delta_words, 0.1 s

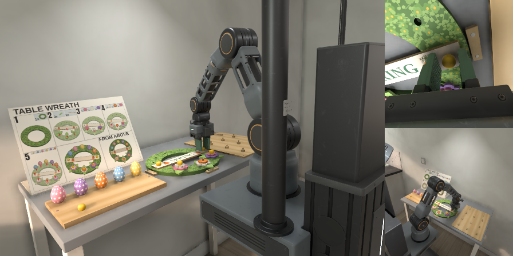R 28 318 1097, 1 100 0, 84 0 55, 29. Base. Camera 347, -1 21 98, 100 6 0

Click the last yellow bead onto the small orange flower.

R left 8 up 22 near 10 tipaway 0 B500500500
